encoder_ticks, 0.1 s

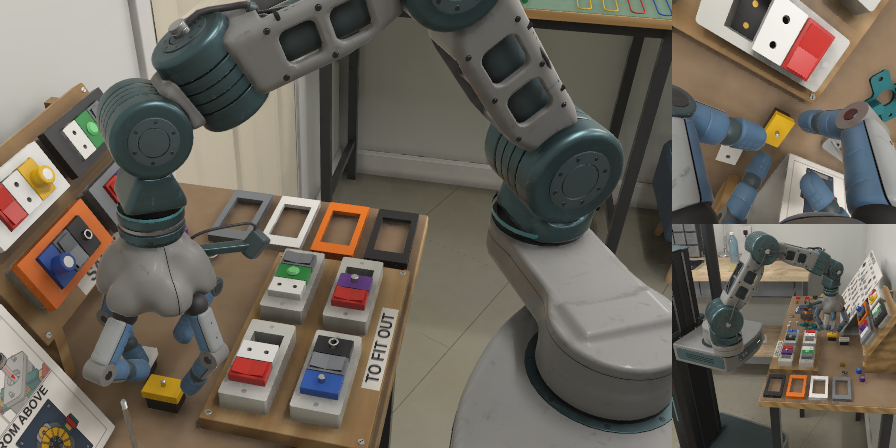R joints 44 -92 28 92 -10 55 -37, 446 235 908, -2 13 -99, -6 99 13, 48, tips 0 -33 129, 32 0 157, 0 34 127, -32 0 157. Torso joints 552. Base. Camera 37 584 1453, 41 -70 -58, -86 -51 0
2554,1002,2363,3100,1930,2671,1623,48,0,-33,129,32,0,157,0,34,127,-32,0,157,552,0,0,2048

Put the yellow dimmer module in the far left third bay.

2563,1020,2368,3096,1892,2665,1537,48,0,-33,129,32,0,157,0,33,128,-32,0,157,552,0,0,2048
